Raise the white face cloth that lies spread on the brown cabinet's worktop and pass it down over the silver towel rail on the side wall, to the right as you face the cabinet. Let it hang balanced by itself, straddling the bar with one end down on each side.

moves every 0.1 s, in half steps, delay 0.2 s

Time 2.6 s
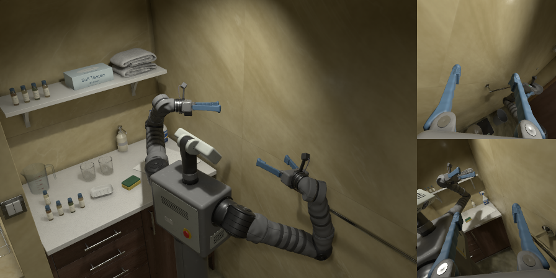C530 R560712570457507590589518541124e606788522 L510682638600507501503469405124e424734695

hold
E510497
E535491
E569482
E602474
E622469
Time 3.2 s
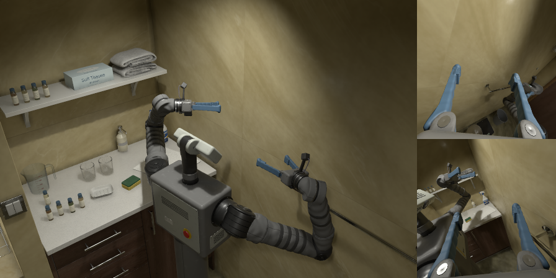C530 R560712570457507590589518541124e606788522 L510682638600507501503469405124e424734695

E625468
E609472
E577481
hold
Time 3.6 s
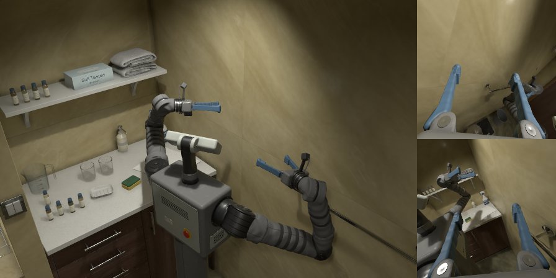C530 R560712570457507590589518541124e606788522 L510682638600507501503469405124e424734695

hold
hold
hold
hold
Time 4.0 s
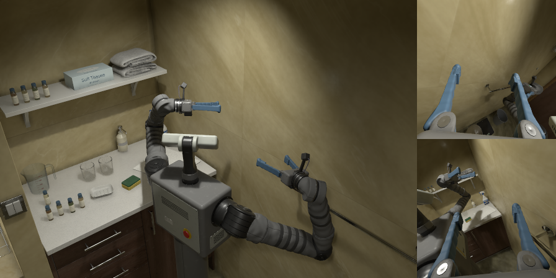C530 R560712570457507590589518541124e606788522 L510682638600507501503469405124e424734695

hold
L498502502500500502496
L488508514505498507500
L476516532512496512489
L459528552518494524500
L445538568523492531481
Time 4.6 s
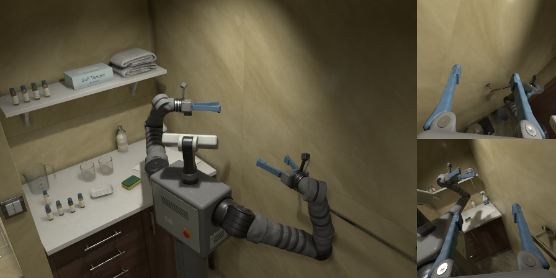C530 R560712570457507590589518541124e606788522 L509683639600509501504471405124e423734695

L434544578523492537500
L427548583522492541474
L422552588518490544500
L416556591514490544485
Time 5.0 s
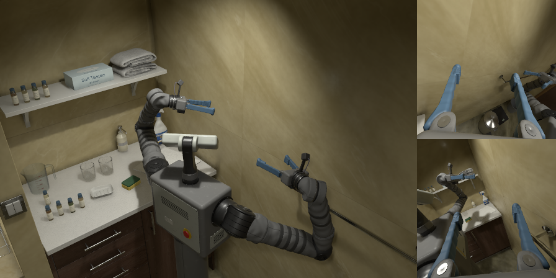C530 R560712570457507590589518541124e606788522 L500689650596525508512484402117e410736693

L412558591510490543500
L410562594506490542495
L412566591501488538500
L414570591499488533495
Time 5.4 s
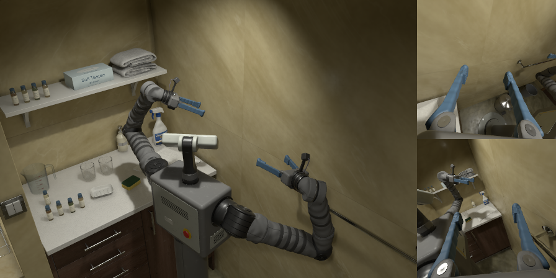C530 R560712570457507590589518541124e606788522 L487698666587547515519496402087e395736686

L418574593496486527500
L420576592495488523497
L425578594497488519500
L426578593498488514496
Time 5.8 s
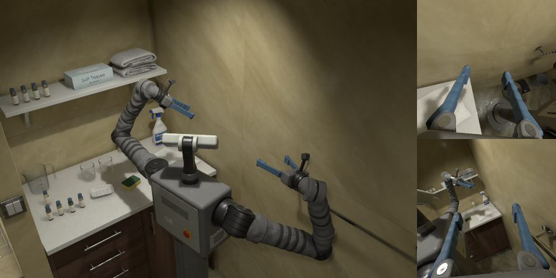C530 R560712570457507590589518541124e606788522 L472710681576562520526499403078e381740678

L430582593497488510500
L434582592499490508500
L436584592499490506500e447510429
L439586594501490504495
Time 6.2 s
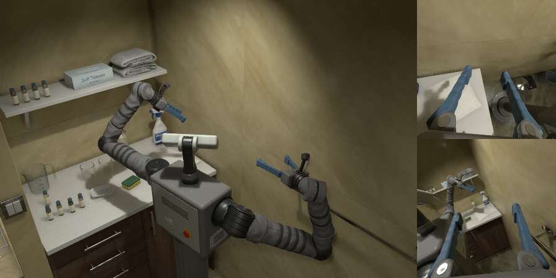C530 R560712570457507590589518541124e606788522 L460723697570568523531500405074e366743664

L441586593500488502500
L443588593500488502497
L445590593500488500500
L449592592500488500497
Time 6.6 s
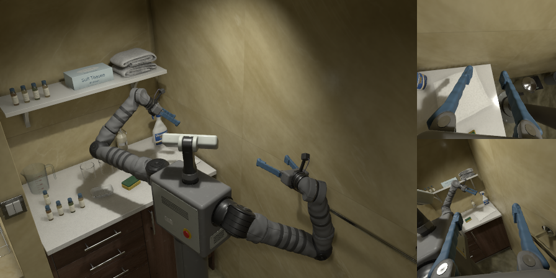C530 R560712570457507590589518541124e606788522 L450737713567569526536500407066e358744653

L451594594502486498500e490514483
L453594594502486498497e495516491
L457594593504484497500e497516496
L458596591504482497497e500514500
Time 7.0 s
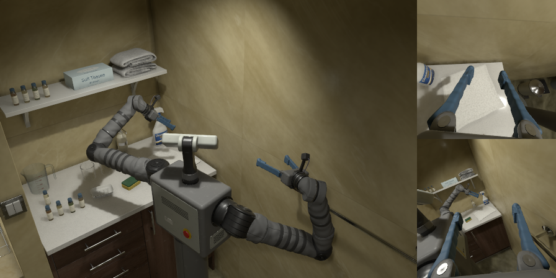C530 R560712570457507590589518541124e606788522 L442753728566569530542499409060e355745648

L464600590504480497500
L466602590503478495497
L472604589503476495500
L476606588505474495496
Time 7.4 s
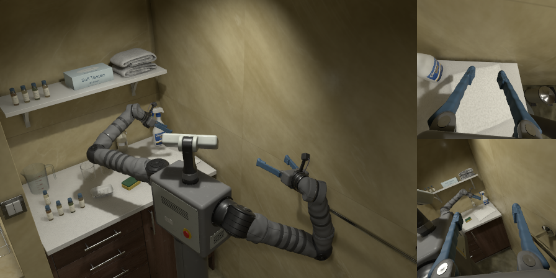C530 R560712570457507590589518541124e606788522 L435769744564567537551499414054e355748648

L480608586506470497500
L484610585506470497497e516514528
L487612581504468497500e521514533
L489612580504468497500
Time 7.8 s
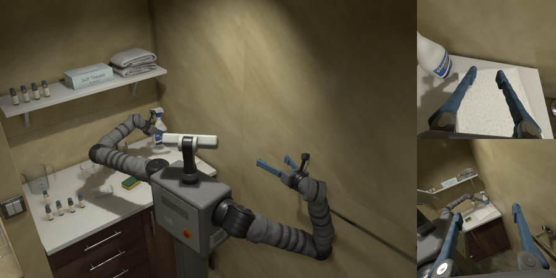C530 R560712570457507590589518541124e606788522 L431787758559565548563500422047e357749651

L493614576502470498500
L494610570502472500500
L494592555500478502500
L494568541498486502497
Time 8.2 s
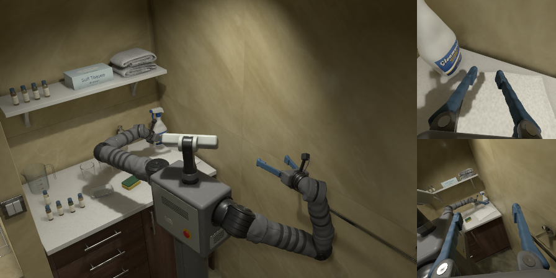C530 R560712570457507590589518541124e606788522 L429807771551563558575499434047e361751657

L497538525498492502500
hold
L501506504
hold
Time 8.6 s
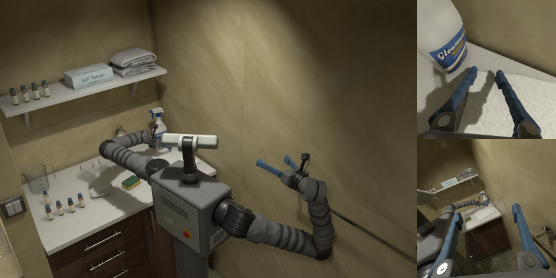C530 R560712570457507590589518541124e606788522 L428818778546564561580500440044e366751664

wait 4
L500502500
L500506500
L500512500
L500514500
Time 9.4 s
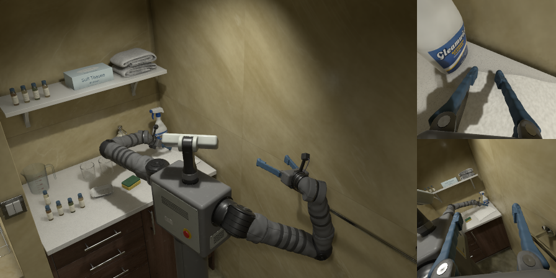C530 R560712570457507590589518541124e606788522 L428818778545564562580500441044e367751665

L500516500
L500514500
L500514500
L500514500
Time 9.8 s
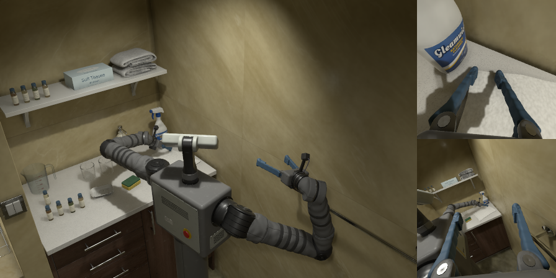C530 R560712570457507590589518541124e606788522 L428820778545564562580500441044e367751665

L500516500
L500500500
hold
hold
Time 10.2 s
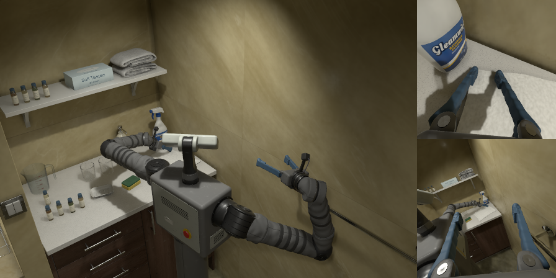C530 R560712570457507590589518541124e606788522 L428821778546564562580500441044e367751666

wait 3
L500504500
L502506498500500500490
L507508495500500500490
L514508488500500500490
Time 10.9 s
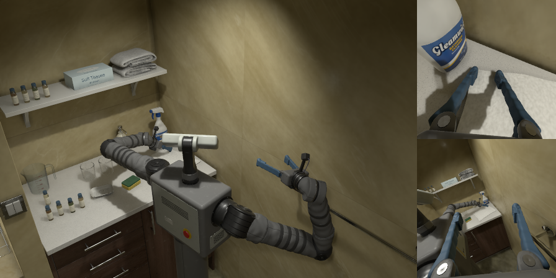C530 R560712570457507590589518541124e606788522 L428821778545564562580500441044e367751666

L524510482
L527512480
L522512483
L513512490498500500490
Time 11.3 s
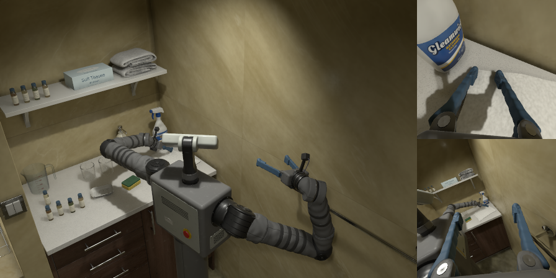C530 R560712570457507590589518541124e606788522 L429821777545564562581501441044e367751665

L505512493498500500490
L503512495498500500490
L500510498498500500490
L500510498498500500490
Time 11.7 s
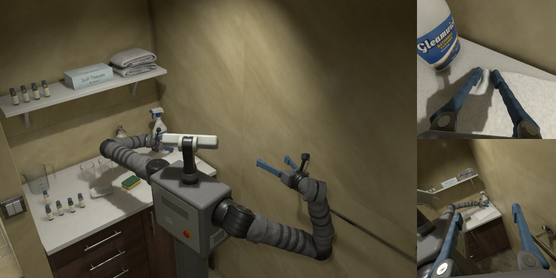C530 R560712570457507590589518541124e606788522 L432822775545564562581500441024e367751665

L500510500498500500493
L500508498498500500494
hold
hold
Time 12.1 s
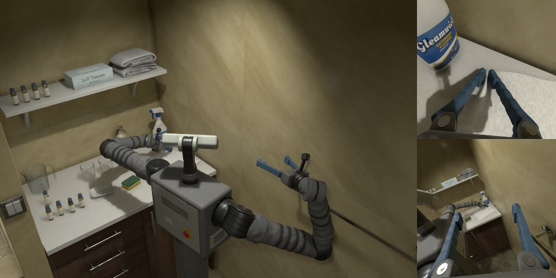C530 R560712570457507590589518541124e606788522 L432822775546564562581500441006e367751665

R497508508500496500500 L512488488498508500500
R494518517500492500497 L525466476496516503490
R488532528500486498500 L542434458498528502500
R483542535502482498495 L553408444498538502500
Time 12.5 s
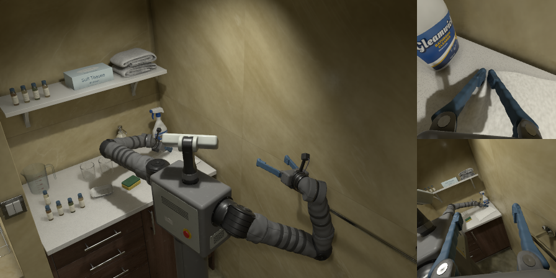C530 R560712571456507590589518542124e606788522 L433821774547564561579500439004e367751665

R478552544501480496500 L553394434498544500500
R473556550499478496497 L550388428498548500500e485504480
R469558551497480494500 L548386426498550498500
R465558551497480494500e464546527 L542386425500552498500
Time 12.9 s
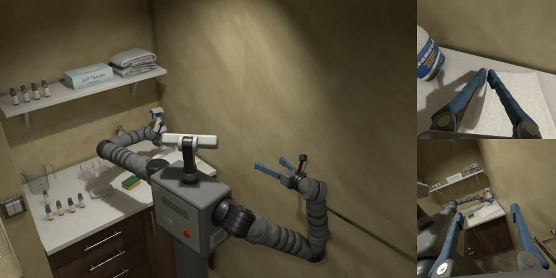C530 R557719577447507585584517551116e601796526 L441807765557566550566501425004e364750662

R463556552497482492500e465542525 L538388424500552498500
R461554552497484492495 L533390422501552496500
R459554550497486492500 L531392421499550496500
R454552549495486493500 L529394421499550496500
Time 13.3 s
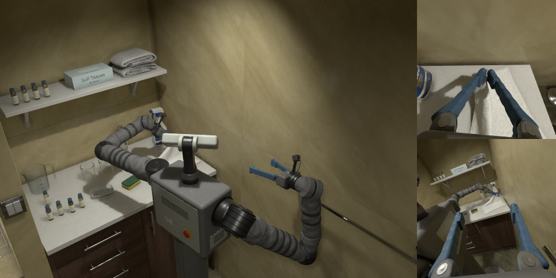C530 R551729586438510578578515560112e595805531 L448788753568565532542501409004e362750659

R453552549495486493500 L527396419499550496500
R453550549495488491496 L525398420499552496500
R453550549497490490500e480518519 L523400418499552494500
R450548548497492490497 L520404416499552494500
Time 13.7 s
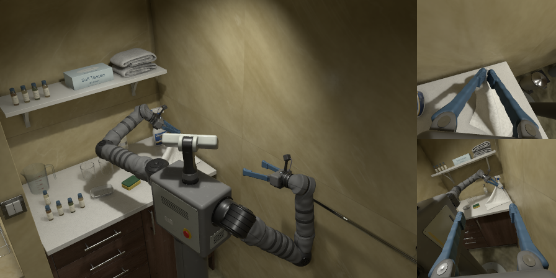C530 R544738594432515572573513567107e590810533 L452771740576564512516501401004e363749660

R449546550497492490500 L520406414499550494500
R448546548495492491500 L520408412499550494500
R448546548497492490500 L520410412497550494500
R448544548497494492495e481512523 L520414412497550494500
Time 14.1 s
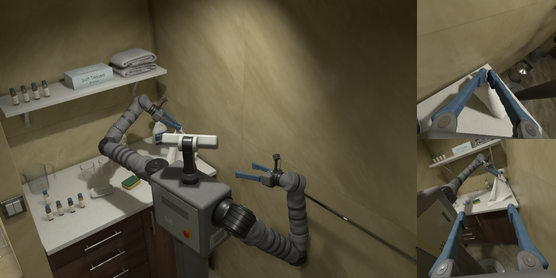C530 R535746603429520568570511570104e587813536 L455755726578562490487501401004e366747664

R446544548497494492500e477514525 L519418410497550494500
R446544548497496492497e478512527 L519422408497550494500
R446544548499496492500 L517424407495550495500
R446542548501496494497 L517428407495550495500
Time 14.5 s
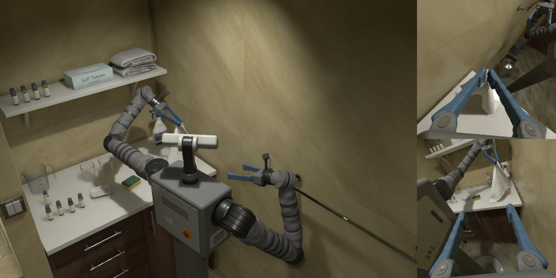C530 R526753611427525564567509573096e584815540 L459741711574559469460501408004e371746670

R449542550501496494500 L515434407495550497500
R449542552501496496497 L515440407495550497500
R451544553504496497500 L515448407495550497500
R453546553506496501496e453532511 L515452407495550497500e542480528
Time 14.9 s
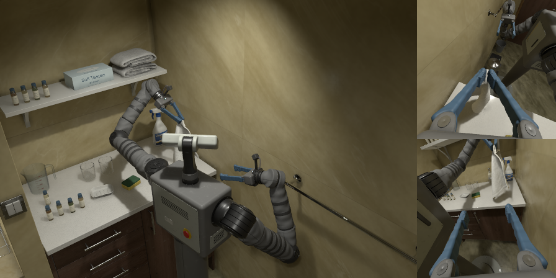C530 R517761619426528562565506575090e580817544 L461729695564557448436501423004e378743676

R455546553508496503500e444538504 L515460407495550497500
R459546554511496507497e437542497 L513466409495550497500
R466546555514496510500e432546488 L512476411496550499500
R475544552516496514500 L510484414496550499500
